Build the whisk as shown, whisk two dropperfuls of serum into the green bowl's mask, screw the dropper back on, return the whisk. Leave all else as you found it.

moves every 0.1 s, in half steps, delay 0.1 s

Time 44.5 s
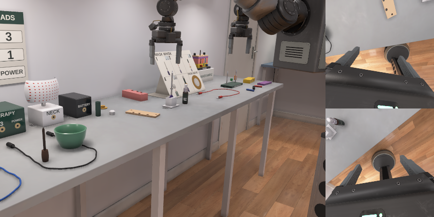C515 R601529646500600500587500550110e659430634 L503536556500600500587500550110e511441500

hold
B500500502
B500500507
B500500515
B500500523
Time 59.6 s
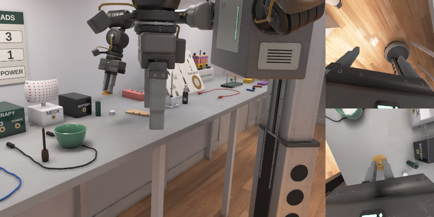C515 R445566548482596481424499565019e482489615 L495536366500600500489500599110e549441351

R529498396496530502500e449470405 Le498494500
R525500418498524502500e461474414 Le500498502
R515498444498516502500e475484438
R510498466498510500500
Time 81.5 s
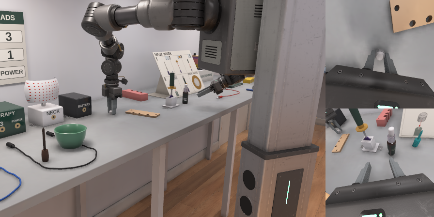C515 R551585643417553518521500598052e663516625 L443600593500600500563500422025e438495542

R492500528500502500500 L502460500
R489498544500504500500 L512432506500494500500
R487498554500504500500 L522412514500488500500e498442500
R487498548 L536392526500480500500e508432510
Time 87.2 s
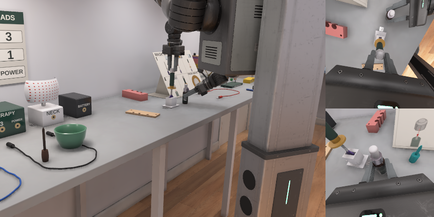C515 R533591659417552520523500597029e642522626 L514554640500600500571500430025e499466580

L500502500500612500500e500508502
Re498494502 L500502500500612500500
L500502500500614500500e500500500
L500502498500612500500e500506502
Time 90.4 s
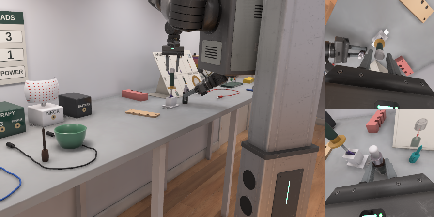C515 R533591659417552520523500597029e641521627 L514554640500600500400500498039e499471581

L500500500500392500500e502498500
L500500500500394500500e502498500
L500500500500394500500e500500500
L500500500500394500500e498502500
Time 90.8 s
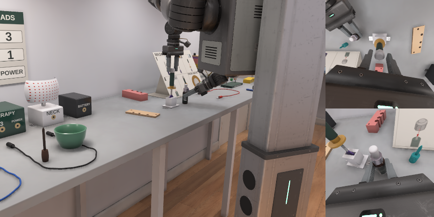C515 R533591659417552520523500597029e641521627 L514554640500600500438500421039e499471581

L500500498500394500500e498502500
L500500498500394500500e500500500
L500500500500394500500e498496498
L500500500500392500500e502498500
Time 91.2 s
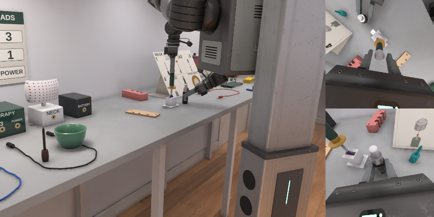C515 R533591659417552520523500597029e641521627 L514554640500600500511500401039e498470581

L500498500500392500500e500500500
L500498500500392500500e500502500
L500500500500392500500e500500500
L500502498500394500500e500500500
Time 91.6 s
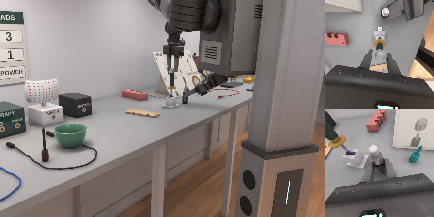C515 R533591659417552520523500597029e641521627 L514554640500600500572500430039e498470581

L500500500500394500500e500502500
L500500500500392500500e500504500
L500500500500392500500e500502500
L500500500500400500460
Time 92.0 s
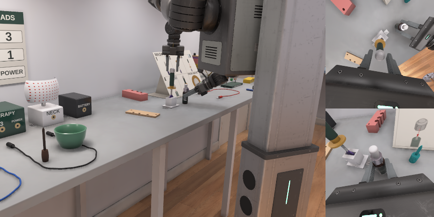C515 R533591659417552520523500597029e641521627 L514554640500600500599500510039e499471581

L500498500500434500500
L500500500500480500500
L500500500500538500500e498484496
L500500498500582500500
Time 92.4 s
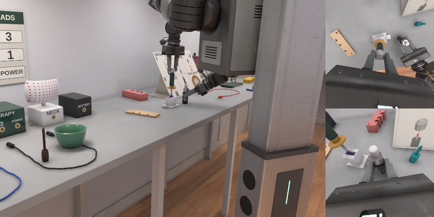C515 R533591659417552520523500597029e641521627 L514554640500600500590500543026e499471581

L500500498500604500500
L500500500500608500500
L500500500500608500500
L500500500500608500500
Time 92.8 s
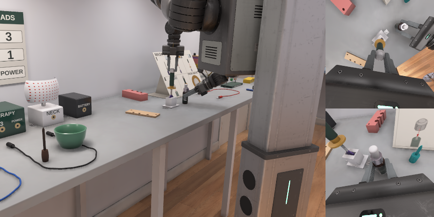C515 R533591659417552520523500597029e641521627 L514554640500600500598500481026e499468581

L500500500500608500500e502496500
L500500500500606500500
L498500500500608500500e502502502
L500500498500606500500e500506502
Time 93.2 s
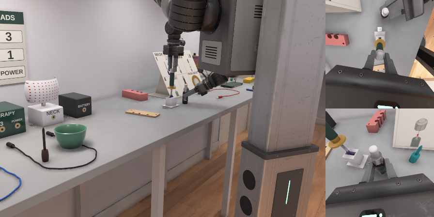C515 R533591659417552520523500597029e641521627 L514554640500600500556500417026e500465580

L500500500500608500500
L500500500500608500500e500500500
L500500498500608500500
L498500500500608500500e502502502
